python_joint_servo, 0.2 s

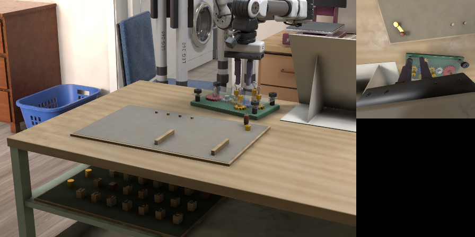R joints -21 99 83 83 -99 -98 -22, 776 -205 129, -1 0 -100, -66 -75 0, 21. Torso joints 619. Base. Camera 2338 -992 604, -89 33 -32, 35 94 -1
arm.servo_j([-0.370, 1.728, 1.454, 1.449, -1.720, -1.708, -0.380])
arm.gripper.move(0.021)
torso.move(0.619)
base.move(0.000, 0.000, 0.000)

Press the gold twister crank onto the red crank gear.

arm.servo_j([-0.280, 1.710, 1.452, 1.272, -1.670, -1.726, 0.112])
